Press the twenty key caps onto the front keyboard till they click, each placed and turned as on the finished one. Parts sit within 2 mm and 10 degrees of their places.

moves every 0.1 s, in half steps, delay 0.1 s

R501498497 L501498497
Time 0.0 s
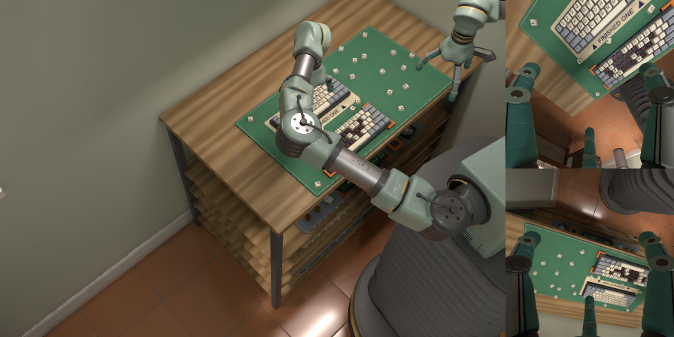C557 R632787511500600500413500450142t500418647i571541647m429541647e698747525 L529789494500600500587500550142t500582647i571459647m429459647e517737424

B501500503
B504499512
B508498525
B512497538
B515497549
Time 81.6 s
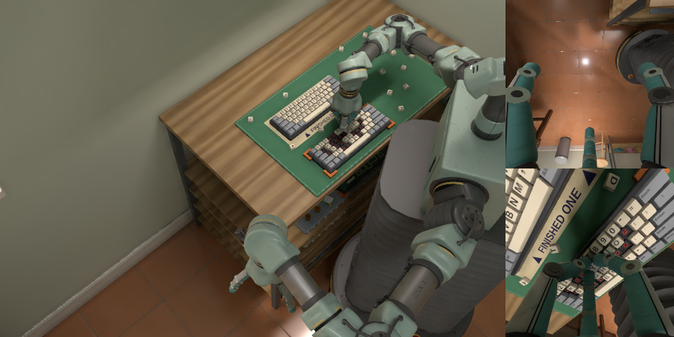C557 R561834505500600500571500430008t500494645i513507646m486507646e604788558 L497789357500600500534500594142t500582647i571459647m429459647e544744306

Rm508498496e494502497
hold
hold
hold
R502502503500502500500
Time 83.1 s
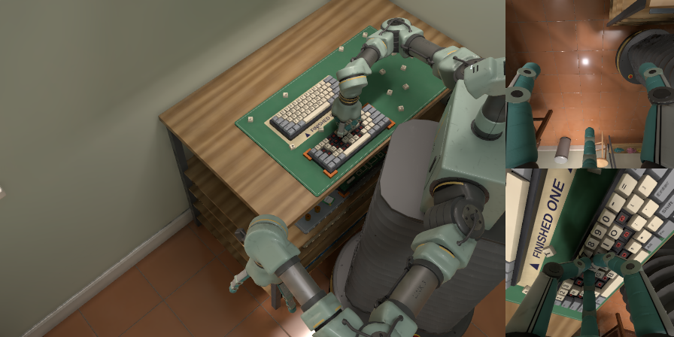C557 R561837503500600500564500423008t500493646i513506646m486507646e604789558 L497789357500600500534500594142t500582647i571459647m429459647e544744306

Rt500498500i502501500m498501500
Rt500496500i503502500m498502500
Rt500496500i504503500m497503500
Rt500489500i506505500m495504500
Rm497503500
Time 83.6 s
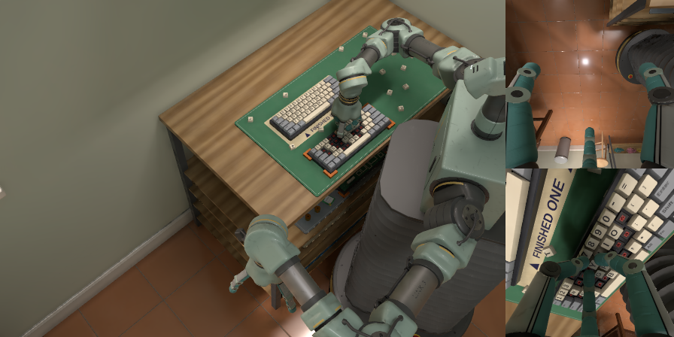C557 R561837503500600500564500423016t500489646i517508646m483509646e604789558 L497789357500600500534500594142t500582647i571459647m429459647e544744306

Rt500492501m500501501
Rt500496501i500500501
hold
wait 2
R507494496t500504500i496498500m504497500
R511488491t500505500i495497500m505497500
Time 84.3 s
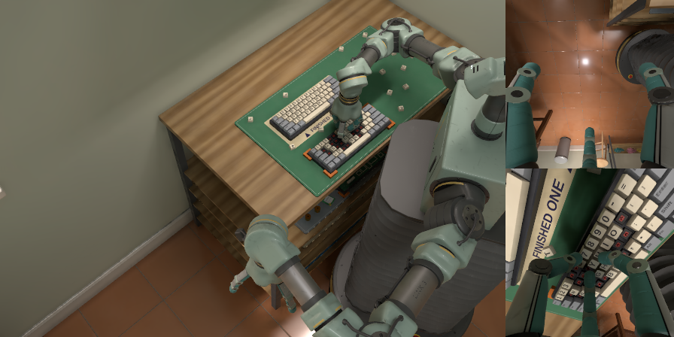C557 R561837503500600500564500423026t500479647i519511647m482511647e604789558 L497789357500600500534500594142t500582647i571459647m429459647e544744306

R510488489t500505500i495497500m505497500
Rt500505500i495497500m505497500
R503496498t500505500i495497500m505497500
Rt500505500i495497500m506497500
R503500501t500505500i495497500m506497500
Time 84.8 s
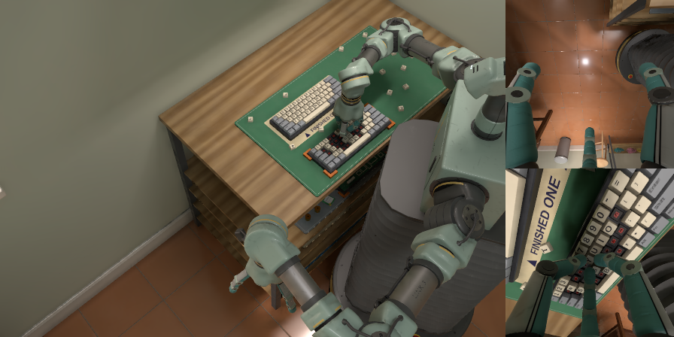C557 R562836502500600500564500423010t500488647i512507647m489506647e603789558 L497789357500600500534500594142t500582647i571459647m429459647e544744306

R503504501t500505500i495497499m506497499
R503512501t500505500i495497499m505497499
R503518501m502499499
R503524501t500504498i494497498m506496497
R503532501t500504497i494497497m507496497
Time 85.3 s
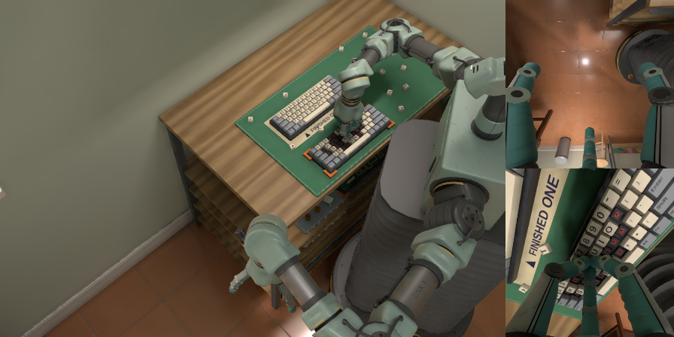C557 R562837502500600500564500423000t500492648i508504647m494504647e604790557 L497789357500600500534500594142t500582647i571459647m429459647e544744306

R502534503
Rm506497498
Rt500515492i482491489m518490489
Rt500525484i471485477m529483476
Rt500530478i465482468m534480467
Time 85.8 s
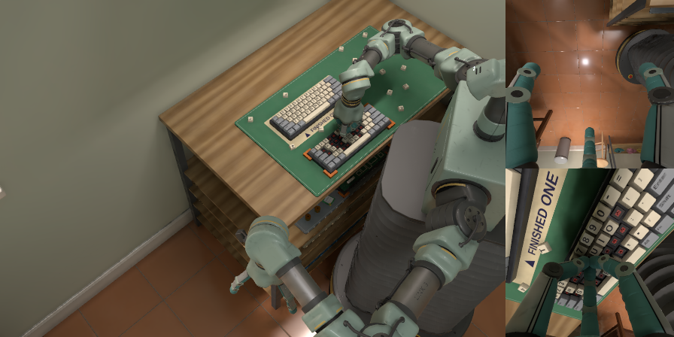C557 R562838501499600500564500424000t500492647i507502645m496503645e604790557 L497789356500600500534500594142t500582647i571459647m429459647e544743307

R505526504t500529479i466482469
R505510504502498499500t500519486i476487480m524486479
R503492505502494499500t500500496i496499495m503498495
R493474508500480500500t500486500i511508501m486507501
R481458511500464500500t500486501i512509502m485508502
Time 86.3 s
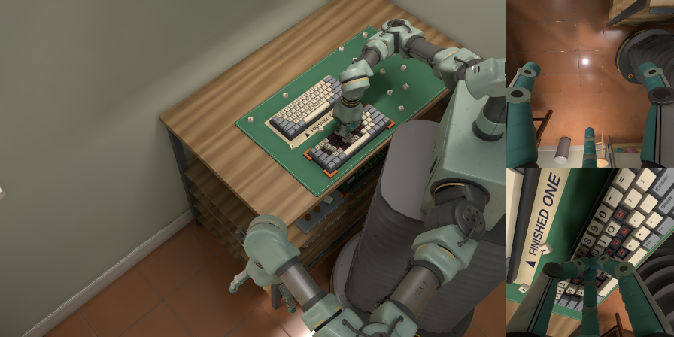C557 R562838502500600500566500425000t500491645i507502644m495503644e603789558 L497789357500600500534500594142t500582647i571459647m429459647e544744307

R465460516500442500500i511508503
R454476520500424500500
R442492524500410500500
R440502528500406500500
R442518527500408500500
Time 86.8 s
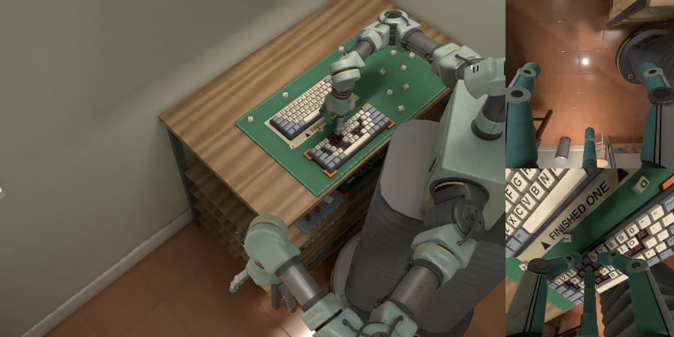C557 R552832506500600500594500466026t500479646i519511646m481511646e598779558 L497789357500600500534500594142t500582647i571459647m429459647e544744306

R447534524498416501500
R460544519498436501500
R475542512499456503500
R490528506501476502500
hold
